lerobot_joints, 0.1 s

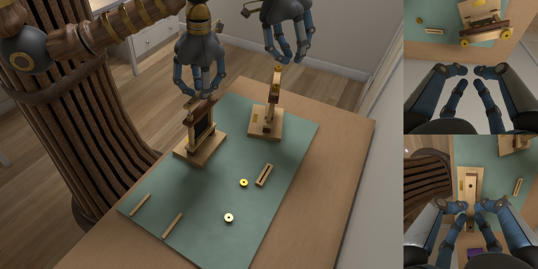R joints 2 0 -34 112 0 -112 85, 454 -4 256, 0 -1 -100, 61 -79 0, 22, tips 0 -22 177, 21 2 176, 3 20 176, -23 -2 177. L joints 58 40 -93 110 27 -85 -3, 673 159 329, 39 -6 -92, -59 75 -29, 26, tips 0 23 178, 23 0 179, 0 -23 179, -23 0 179. Torso joints 692. Base. Camera 714 -577 720, -29 64 -72, 92 40 -2
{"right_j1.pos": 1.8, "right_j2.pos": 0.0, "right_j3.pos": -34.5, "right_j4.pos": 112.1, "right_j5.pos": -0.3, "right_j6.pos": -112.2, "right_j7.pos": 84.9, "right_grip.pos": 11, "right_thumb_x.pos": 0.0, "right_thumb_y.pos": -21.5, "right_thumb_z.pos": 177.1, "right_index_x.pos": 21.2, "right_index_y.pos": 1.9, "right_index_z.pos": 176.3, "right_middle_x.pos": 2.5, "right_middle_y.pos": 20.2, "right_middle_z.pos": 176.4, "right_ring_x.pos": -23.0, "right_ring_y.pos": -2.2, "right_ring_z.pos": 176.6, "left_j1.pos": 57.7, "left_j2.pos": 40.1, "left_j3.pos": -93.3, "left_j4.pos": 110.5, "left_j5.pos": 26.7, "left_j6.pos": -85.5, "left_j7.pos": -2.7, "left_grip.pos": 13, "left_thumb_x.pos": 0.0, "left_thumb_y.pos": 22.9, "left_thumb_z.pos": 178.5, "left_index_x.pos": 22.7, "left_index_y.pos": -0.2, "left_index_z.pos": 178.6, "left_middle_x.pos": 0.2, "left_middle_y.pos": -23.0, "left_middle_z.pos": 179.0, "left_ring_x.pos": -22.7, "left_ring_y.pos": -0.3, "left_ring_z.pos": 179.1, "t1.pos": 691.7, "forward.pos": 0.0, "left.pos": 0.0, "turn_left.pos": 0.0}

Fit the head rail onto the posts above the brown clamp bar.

{"right_j1.pos": 2.1, "right_j2.pos": 0.0, "right_j3.pos": -34.1, "right_j4.pos": 112.1, "right_j5.pos": 0.8, "right_j6.pos": -112.1, "right_j7.pos": 84.6, "right_grip.pos": 4, "right_thumb_x.pos": 0.0, "right_thumb_y.pos": -19.2, "right_thumb_z.pos": 176.3, "right_index_x.pos": 17.2, "right_index_y.pos": -0.1, "right_index_z.pos": 174.3, "right_middle_x.pos": 0.5, "right_middle_y.pos": 15.8, "right_middle_z.pos": 174.4, "right_ring_x.pos": -17.8, "right_ring_y.pos": 0.1, "right_ring_z.pos": 174.0, "left_j1.pos": 57.8, "left_j2.pos": 40.1, "left_j3.pos": -93.4, "left_j4.pos": 110.5, "left_j5.pos": 26.8, "left_j6.pos": -85.5, "left_j7.pos": -2.7, "left_grip.pos": 14, "left_thumb_x.pos": 0.0, "left_thumb_y.pos": 23.4, "left_thumb_z.pos": 178.4, "left_index_x.pos": 22.9, "left_index_y.pos": -0.3, "left_index_z.pos": 178.7, "left_middle_x.pos": 0.1, "left_middle_y.pos": -23.1, "left_middle_z.pos": 178.9, "left_ring_x.pos": -23.2, "left_ring_y.pos": 0.0, "left_ring_z.pos": 178.9, "t1.pos": 691.7, "forward.pos": 0.1, "left.pos": 0.0, "turn_left.pos": 0.0}
